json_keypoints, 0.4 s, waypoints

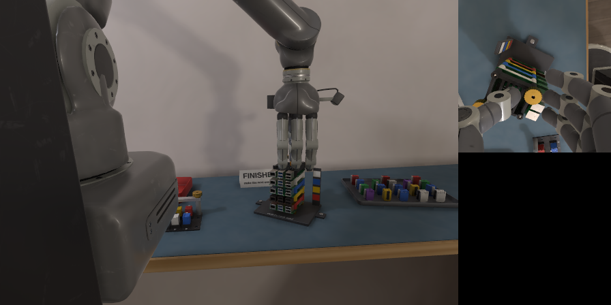R 402 -322 152, -1 0 -100, -99 14 1, 30, tips 0 -31 176, 30 22 178, 0 22 178, -30 22 178. Base. Camera -194 -197 310, 97 5 -23, 5 -100 -4
{"arm": {"points": [402.5, -321.5, 272.2, 426.7, -325.4, 152.1, 377.1, -318.1, 152.3], "thumb": [0.0, -31.3, 175.8], "index": [30.3, 22.4, 178.1], "middle": [0.0, 22.1, 177.8], "ring": [-30.3, 22.3, 178.1]}, "base": [0.0, 0.0, 0.000]}

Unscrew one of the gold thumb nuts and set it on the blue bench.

{"arm": {"points": [405.6, -321.1, 272.9, 428.2, -324.0, 152.7, 381.3, -318.8, 153.0], "thumb": [0.0, -27.2, 174.6], "index": [30.3, 19.8, 177.2], "middle": [0.0, 20.4, 177.3], "ring": [-30.3, 19.8, 177.2]}, "base": [0.1, 0.0, 0.000]}
